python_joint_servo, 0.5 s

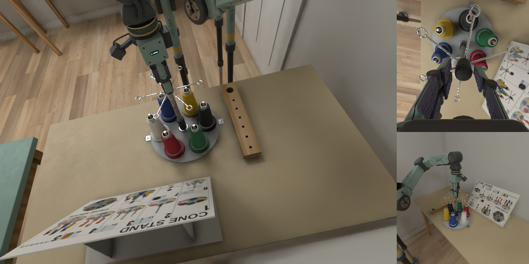R joints -37 115 66 111 57 101 -4, 577 -176 274, 0 0 -100, 98 21 0, 39. Torso joints 599. Base. Camera 973 -106 646, -50 -2 -87, 18 97 -13
arm.servo_j([-0.650, 2.011, 1.159, 1.936, 1.002, 1.757, -0.070])
arm.gripper.move(0.039)
torso.move(0.599)
base.move(0.000, 0.000, 0.000)

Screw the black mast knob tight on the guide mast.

arm.servo_j([-0.658, 2.026, 1.166, 1.937, 0.994, 1.741, -1.167])
